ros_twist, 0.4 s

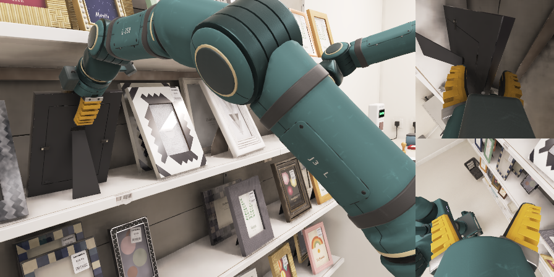R 446 -180 1303, 25 70 -67, 93 -37 -3, 87. L 773 174 1351, 83 -12 -54, 54 -8 84, 60. Camera 51 633 1376, 62 -77 -13, -78 -63 -2

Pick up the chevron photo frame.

right_twist: {linear: {x: 0.000, y: 0.000, z: 0.000}, angular: {x: 0.00, y: 0.00, z: 0.01}}
right_gripper: {position: 0.087}
left_twist: {linear: {x: 0.009, y: 0.000, z: -0.006}, angular: {x: 0.00, y: 0.00, z: 0.00}}
left_gripper: {position: 0.059}
